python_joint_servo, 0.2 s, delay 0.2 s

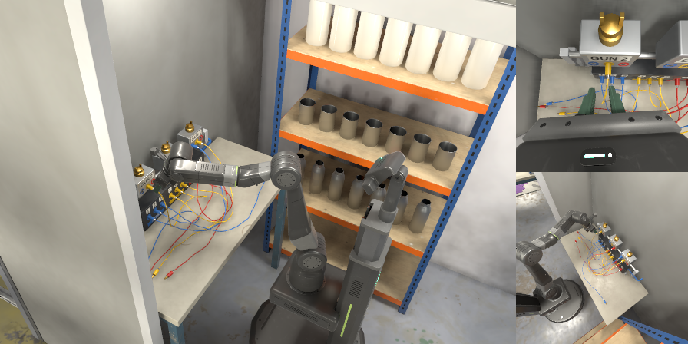R joints -27 25 61 -11 67 22, 640 180 1053, 49 5 -87, 11 -99 1, 24. Torso joints 265. Base. Camera -249 1150 2256, 33 -68 -66, -88 -47 4
arm.servo_j([-0.472, 0.429, 1.061, -0.194, 1.174, 0.388])
arm.gripper.move(0.024)
torso.move(0.265)
base.move(0.000, 0.000, 0.000)

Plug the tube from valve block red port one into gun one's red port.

arm.servo_j([-0.528, 0.341, 1.210, -0.076, 1.107, 0.118])
